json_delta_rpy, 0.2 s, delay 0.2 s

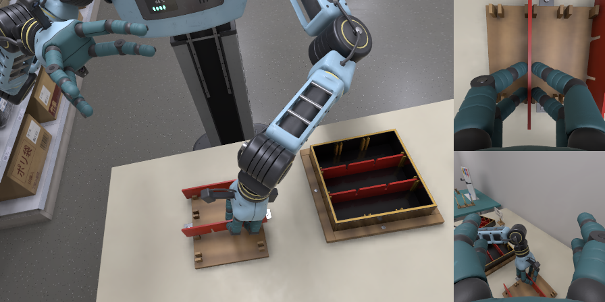R 464 -53 422, 60 80 -7, 80 -60 2, 112, tips 19 -66 131, 19 66 131, -19 66 131, -19 -66 131. L 555 60 58, 2 -34 -94, -100 -5 0, 2, tips 19 9 132, 19 -9 132, -19 -8 131, -19 10 132. Camera 819 136 687, -57 -12 -81, 6 98 -18

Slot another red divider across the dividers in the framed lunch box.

{"right": {"position": {"x": 0.1, "y": -0.3, "z": 0.0}}, "left": {"position": {"x": -7.0, "y": 18.1, "z": 10.5}, "rotation": {"roll": -0.1, "pitch": 0.1, "yaw": 7.7}, "grip": 0.00, "thumb": {"thumb_x": 0.0, "thumb_y": -11.9, "thumb_z": -9.8}, "index": {"index_x": 0.0, "index_y": 16.3, "index_z": -17.2}, "middle": {"middle_x": 0.0, "middle_y": 17.0, "middle_z": -17.3}, "ring": {"ring_x": 0.0, "ring_y": -16.4, "ring_z": -17.8}}}
